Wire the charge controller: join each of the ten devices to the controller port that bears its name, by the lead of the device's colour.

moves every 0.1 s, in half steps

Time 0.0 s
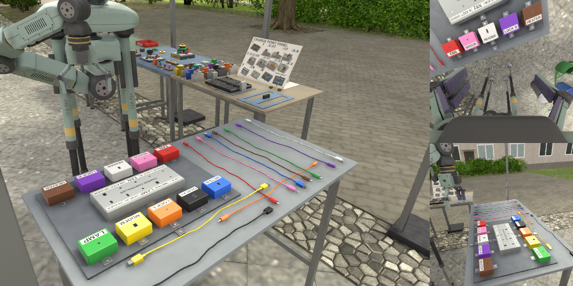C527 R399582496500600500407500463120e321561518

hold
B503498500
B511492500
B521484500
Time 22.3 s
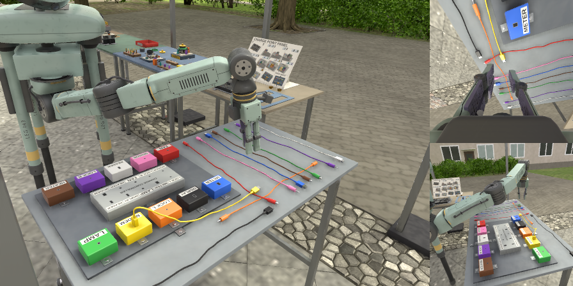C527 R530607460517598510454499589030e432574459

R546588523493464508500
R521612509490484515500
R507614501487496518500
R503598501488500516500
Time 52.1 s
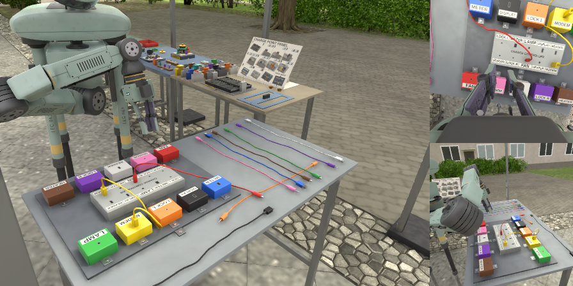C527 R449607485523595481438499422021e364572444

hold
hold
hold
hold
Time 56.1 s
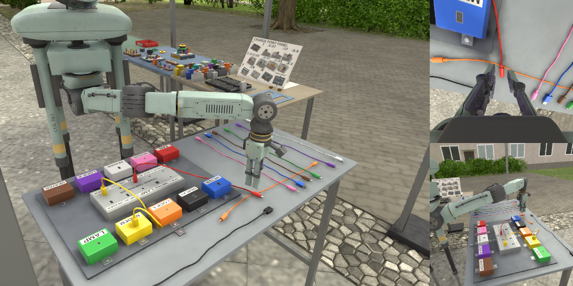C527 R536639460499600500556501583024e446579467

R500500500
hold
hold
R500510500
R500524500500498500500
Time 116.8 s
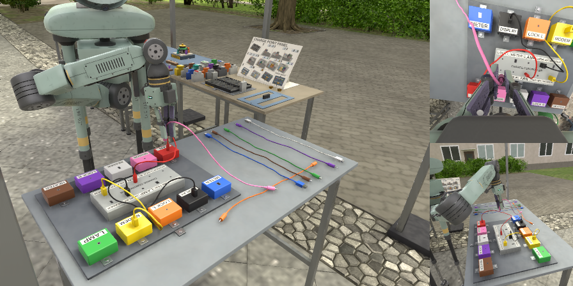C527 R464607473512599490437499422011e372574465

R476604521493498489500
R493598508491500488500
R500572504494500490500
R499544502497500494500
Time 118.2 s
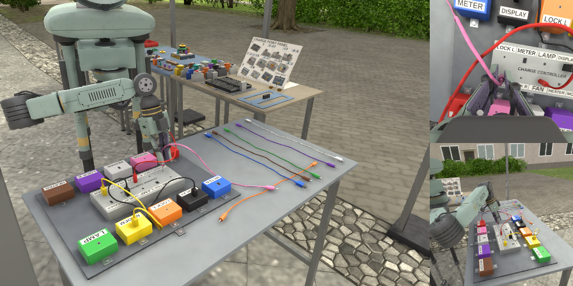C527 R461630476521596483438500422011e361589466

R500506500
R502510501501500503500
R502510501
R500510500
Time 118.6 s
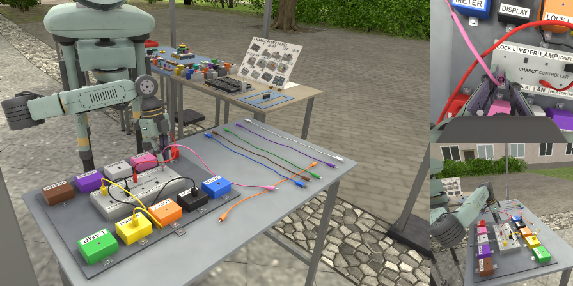C527 R461632476520597483438500422011e362589465

R500512500
R500510500
R500510500
R500514500
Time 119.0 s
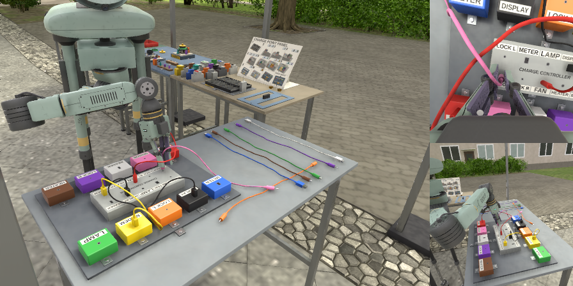C527 R461634476520596483438500422011e362590465

R500516500
R500516500
R500518500
R500520500
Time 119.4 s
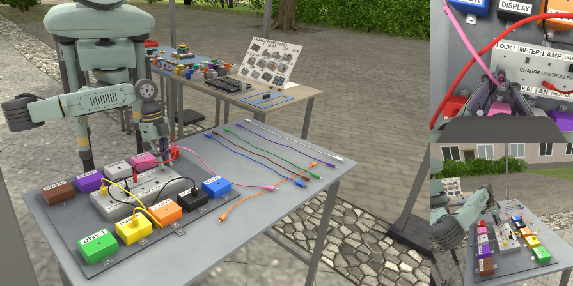C527 R461635476521596483438500422011e362591465

R500522500
R501524498
R500522500
R500522500
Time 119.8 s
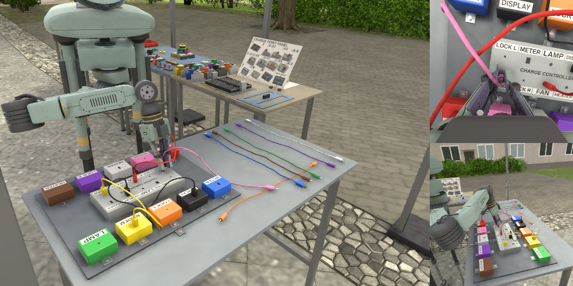C527 R461636476521596483438500422011e361591465

R501502498
hold
hold
hold
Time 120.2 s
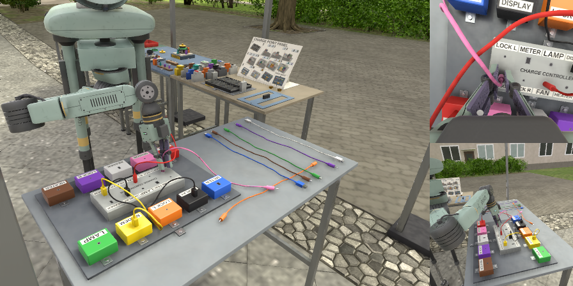C527 R461636476520597484438500422011e362591465

hold
hold
R500500500
R500498500
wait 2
R500498500500500500510
hold
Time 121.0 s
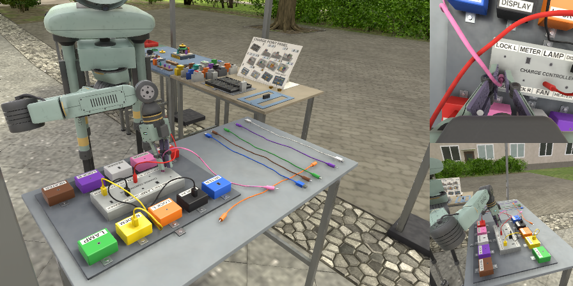C527 R461636476520597484438500422013e361591465

hold
hold
R500500500
hold
R499492502
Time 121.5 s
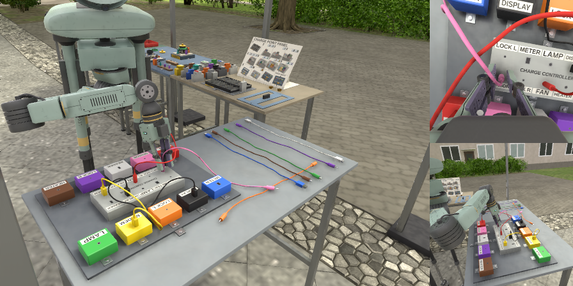C527 R461636476520597484438500422022e362591465

R495476504
R487454511
R475434520
R461424531
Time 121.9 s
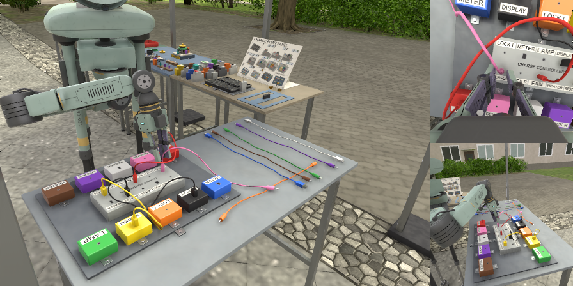C527 R458626479521596483438500422022e360586467

R450420538502500501500
R460410533507502508500
R486398517513506517500
R523404500519522520503
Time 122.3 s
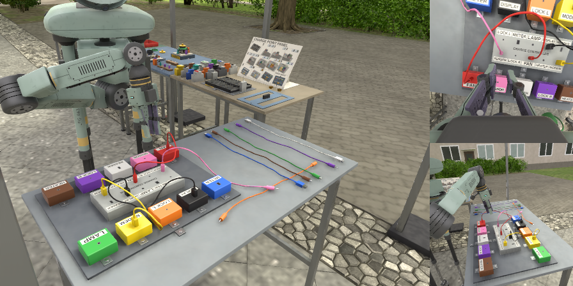C527 R450607485515598487436500423022e359576470

R561426487521548519500
R585456480522564517500
R594480478520572514500e609450487
R595492479518576508500e601476485
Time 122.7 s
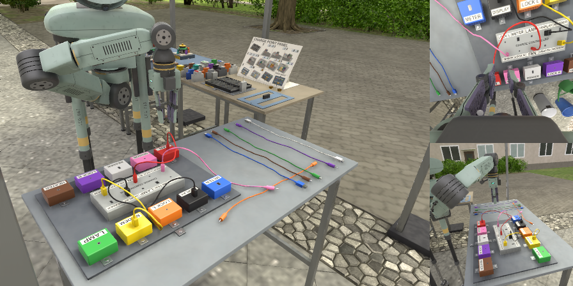C527 R466595481500600501410500457025e380558469

R594496478519576504500e594504478
R594496478518574501500e582508482
R594500481516574500500e574512487
R596498482514578496500e569516489
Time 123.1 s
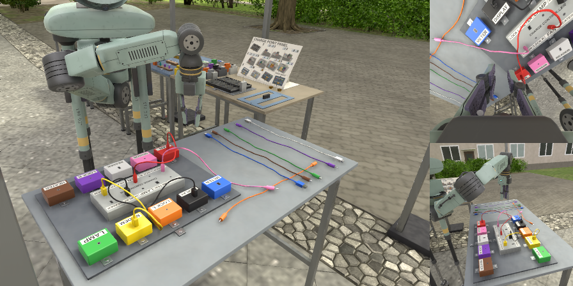C527 R486594477501599515401499511025e399559465

R596498482510578494500e563520490
R598500483508580493500e561518494
R599502485507580495500e561516498
R597502484503578495500e561512503
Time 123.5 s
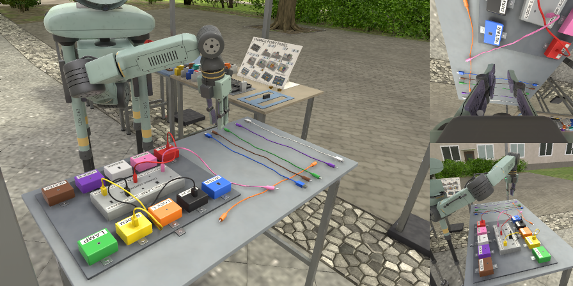C527 R507594474513597518422499563025e413562464

R599502485500578496500e569516505
R600502486499578497500e574508512
R604502488499580497500e583508520
R604508488498580499500e587504529
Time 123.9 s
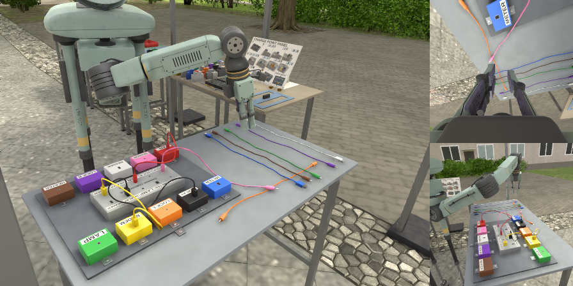C527 R528593471522597508469499595025e429564467

R605520489497580501500e594500541
R588546491497566505500
R561582494498544511500
R534614494501526514500
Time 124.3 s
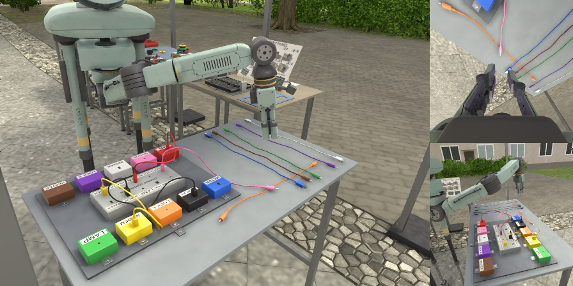C527 R546603470518598498515499599025e448566475

R515626495502510517500
R504622498502502517500
R502616501502500517500
R503592499502500513500e524536507
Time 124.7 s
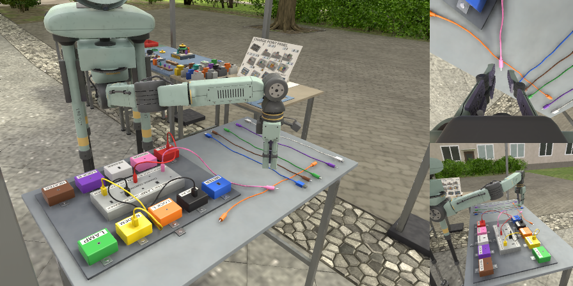C527 R548629469505600499520500598025e455578475

R501562498502500508500
R500532500501500505500
R499514502
R500506500
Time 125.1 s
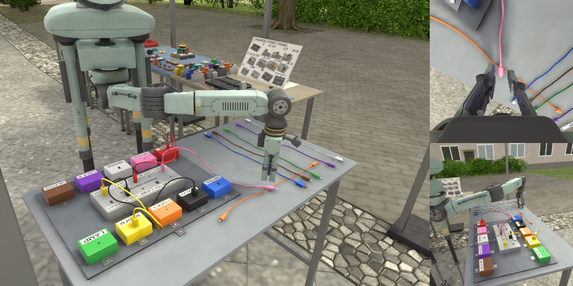C527 R548638469500600500520500598025e458582477

hold
hold
hold
R498510499
R498524499500498500500
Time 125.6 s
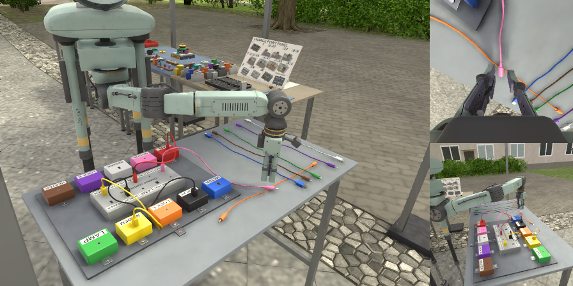C527 R548639469500600500520500598025e458582476

R499536497
R499542497
R500534500
R500524500
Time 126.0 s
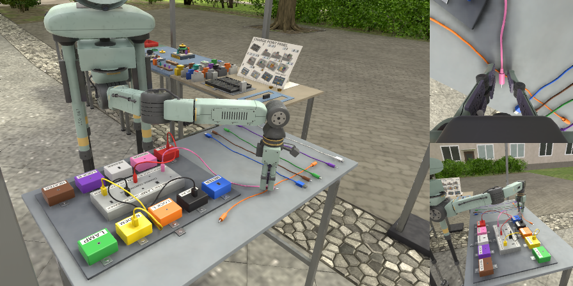C527 R548647469500600500519500598025e458586475

R500512500
R500506500500500500485
hold
hold
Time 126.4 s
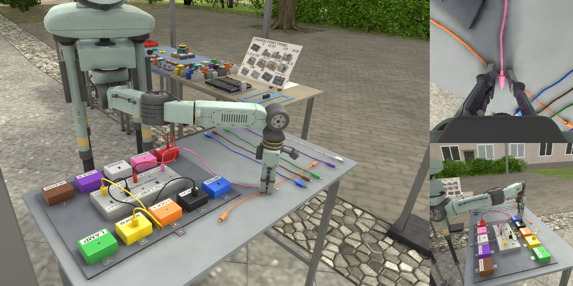C527 R548649469500600500519500598021e458587475

hold
hold
hold
hold
hold
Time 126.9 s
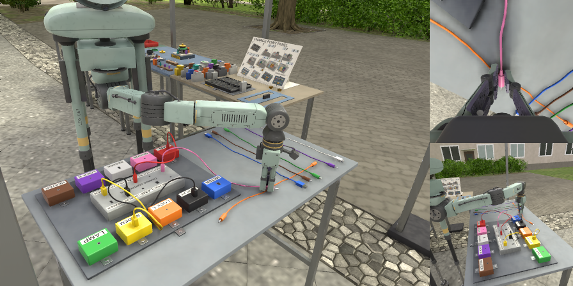C527 R548649469500600500519500598012e458587475

R500482500
R500460500500502500500
R500426500500506500500
R500398500500508500500
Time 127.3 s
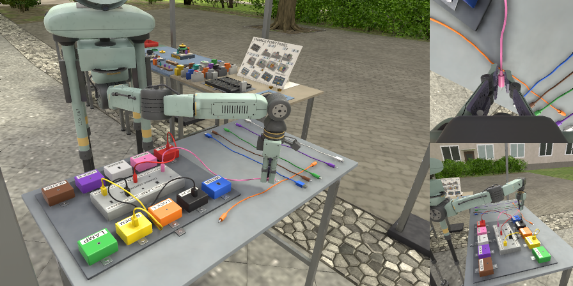C527 R548637468500600500522500598012e458583476

R502378501500510500500
R496374502499510502500
R479382504499512502500
R453394505500514500500
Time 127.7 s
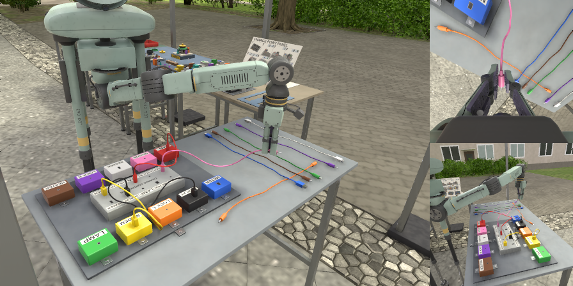C527 R545611469500600500530500595012e458571481

R417432508500516500500
R388468509500516500500
R374494510502516501500
R373502512502516501500e374490450
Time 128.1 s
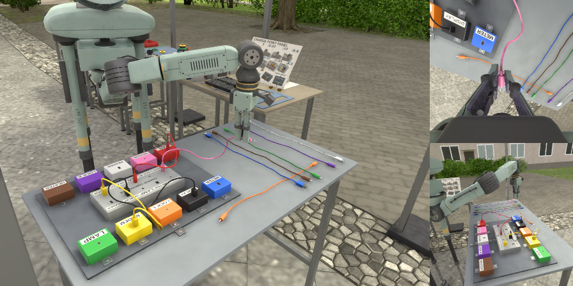C527 R521604471501600499541501591012e436562471

R370502513502518501500e377504457
R371502511502518501500e377504468
R368502512502516501500e374498483
R372502514500516500500e372498493
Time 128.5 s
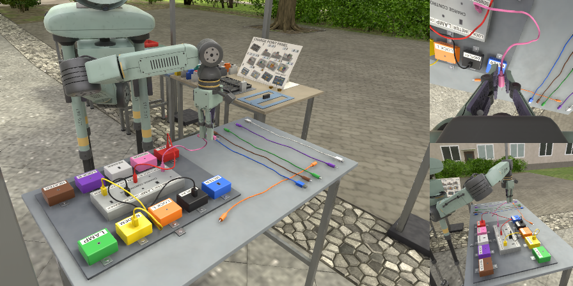C527 R494605474502600498553501585012e409561464

R370502513501516498500e369500503
R373502512501516498500e370504513
R370502513499516497500e369510524
R370502513498516496500e365518533
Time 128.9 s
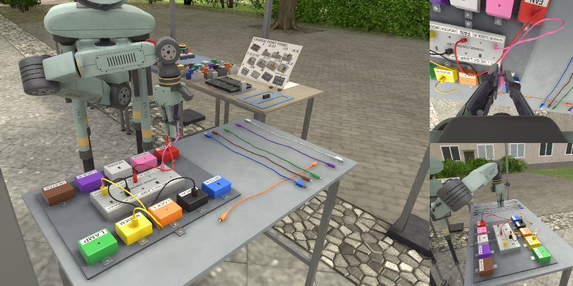C527 R466605477505600496563500578012e379562467

R373502512498516496500e369524542
R375504513498516496500e370524557
R375514513500516500500e378524568
R386532510508516507500e400530562
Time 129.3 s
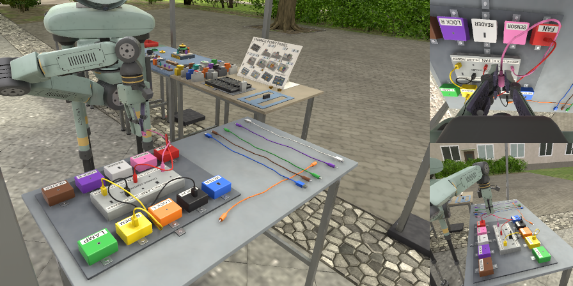C527 R439606479506600494571500570012e351567479

R424566504521510519500e457530522
R459600499535506532500e513528477
R488616497541502537500e552528447
R500612496539500536500e568532438
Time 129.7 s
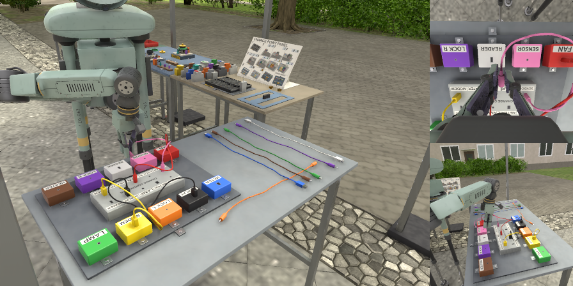C527 R432627479484597519574499567012e350574477

R506590494530500529500e564522449
R508566491520500521500e551510464
R510528490
R510500490497500498500
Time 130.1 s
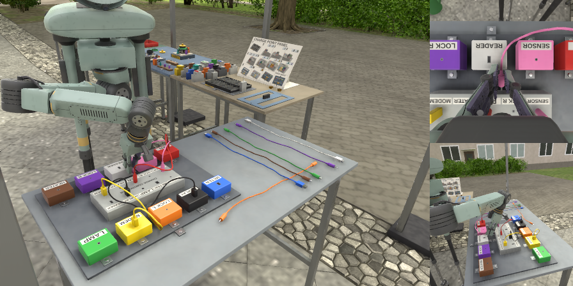C527 R434639477472591531574500567012e361577468

R510486490491500492500
R509482489490500490500
R513482485486500488500
R514486483486500488497
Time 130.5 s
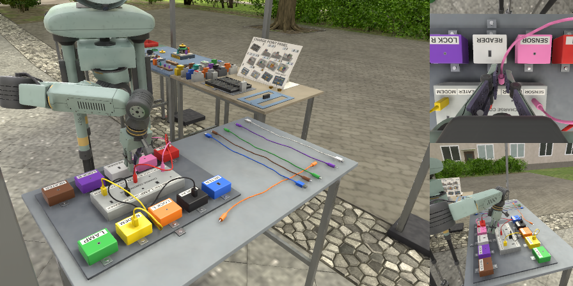C527 R436635475478595524574500567012e359575470

R514490483488500489500
R513490485488500489490
R509478492487500490500
R504456498487500490500
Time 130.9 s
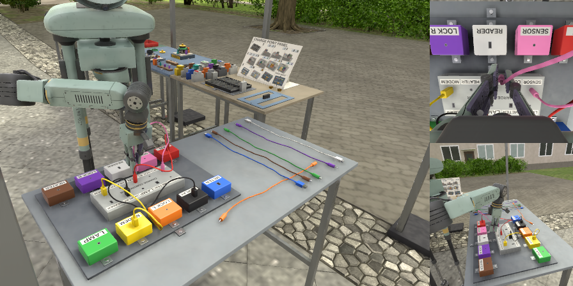C527 R438631472485598515574501567012e357574472

R498424503484500484500
R496402507479502481500
R496392514478512483500
R500396523481528485500
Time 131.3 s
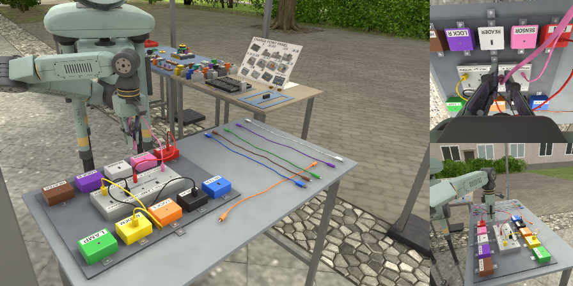C527 R437610474499600500579501562011e350566480

R505424535491550492500e489456535
R508458546503568499500e508468514
R510484550510576503500e515484497
R510496550514578504500e516502484
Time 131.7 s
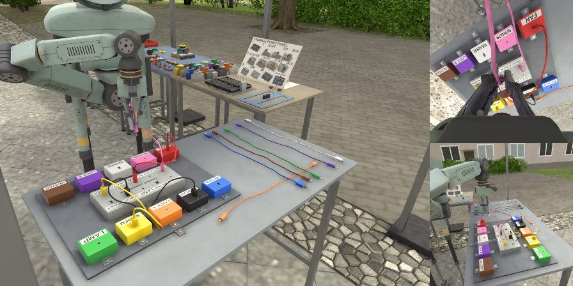C527 R439602484500600501599500517011e350558485

R510500547516576500500e508504491
R509500544515576497500e500508496
R509508544515576497500e489516498
R507522543516574496500e481526501
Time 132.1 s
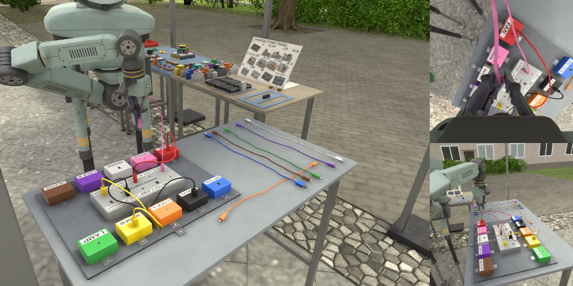C527 R441603494505599511592500462011e350560484

R505556531516560493500e468534507
R503588523515544490500e460544509
R500600512513522489500e465554505
R498592503509508492500e473556498
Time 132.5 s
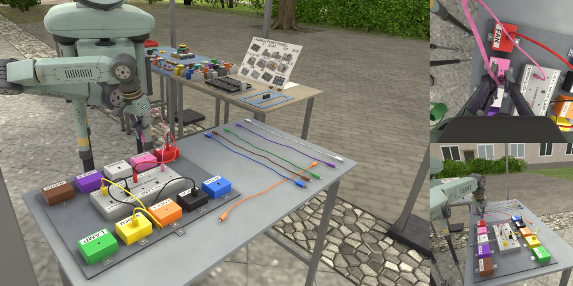C527 R441621498515597519579500438011e343569485

R500570500507502495500
R501542498504500498500
R498520499
R498510499
